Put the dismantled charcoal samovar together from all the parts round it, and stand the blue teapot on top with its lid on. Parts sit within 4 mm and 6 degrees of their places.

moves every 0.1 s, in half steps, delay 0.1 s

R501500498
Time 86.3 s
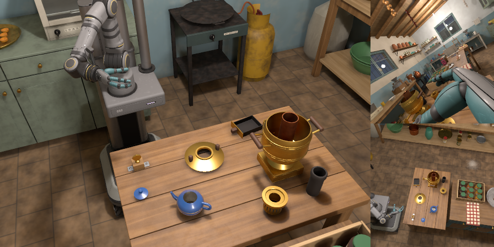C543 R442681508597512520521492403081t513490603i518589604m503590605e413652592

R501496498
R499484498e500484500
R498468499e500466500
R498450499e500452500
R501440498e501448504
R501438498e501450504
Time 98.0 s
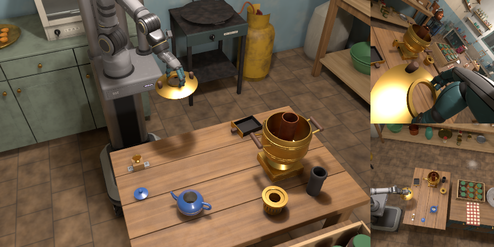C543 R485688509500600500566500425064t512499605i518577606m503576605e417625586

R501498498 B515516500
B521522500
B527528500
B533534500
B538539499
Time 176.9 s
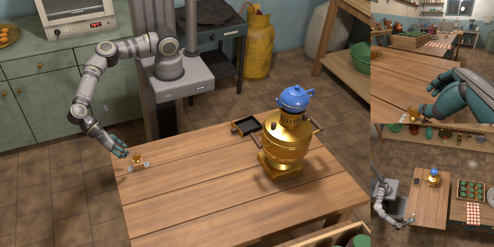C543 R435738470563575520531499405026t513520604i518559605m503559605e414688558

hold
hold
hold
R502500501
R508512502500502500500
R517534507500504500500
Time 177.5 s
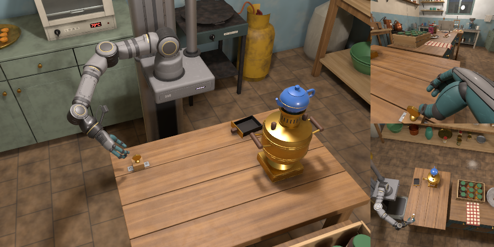C543 R436738469563575521531500405026t513520604i518559605m503559605e414688558

R526554511500506500500
R532566513500506500500
R534562513500506500500
R532554511
R525536507
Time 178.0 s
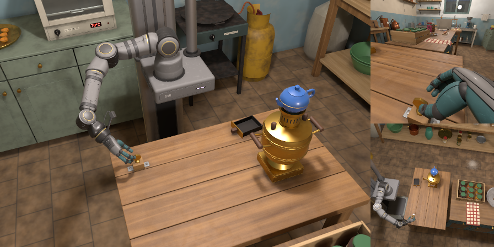C543 R442750472564575518527500404026t513520604i518559605m503559605e413693562

hold
hold
hold
R500500500
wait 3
R502500499
hold
hold
R502498501t500505500i500495500m500495500
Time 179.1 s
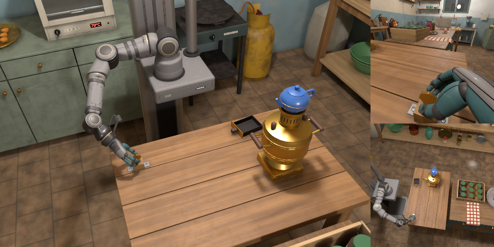C543 R444753473564575518527500404026t513520604i518559605m503559605e413694562

hold
Rt500505500i500495500m500495500
Rt500504500i500495500m500495500
Rt500504500i500495500m500495500
Rt500504500i500495500m500495500
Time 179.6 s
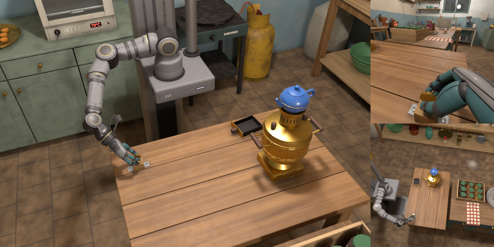C543 R444753473564575518527500404012t513527605i518551605m503552605e413693562

Rt500504500i500495500m500495500
Rt500505500i500495500m500495500
Rt500505500i500494500m500495500
Rt500502500i499494500
Rt500504498i499497498m501499499
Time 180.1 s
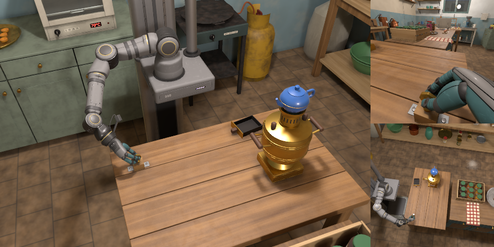C543 R444753473564575518527500404003t513530605i518546606m503546606e413693562

Rt500505498i499498498
hold
hold
hold
R501484498
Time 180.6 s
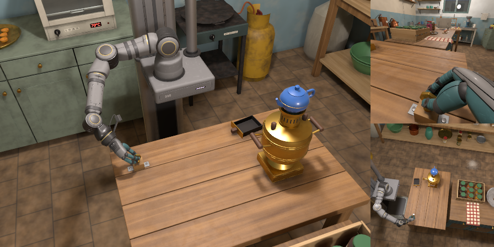C543 R444753473564575518527500404003t513531604i518546605m504547605e413693562

R501468498
R500454500
R506450502
R530454504e496476514
R560460508
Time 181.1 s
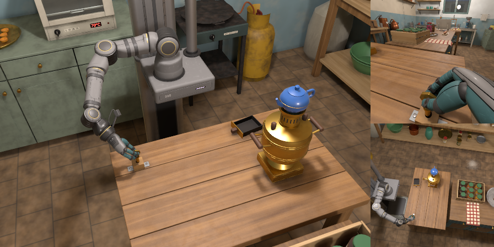C543 R445744473564575518527500404003t513531604i518546605m504547605e412688564

R592462512
R614458515
R624454516
R627454519
R627456519
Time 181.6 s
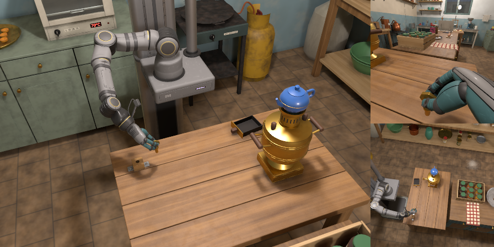C543 R469735476564575518527500404003t513531604i518546605m504547605e413677565

R627456519
R627458519501498498500
R629462521
R629466521
R630470524
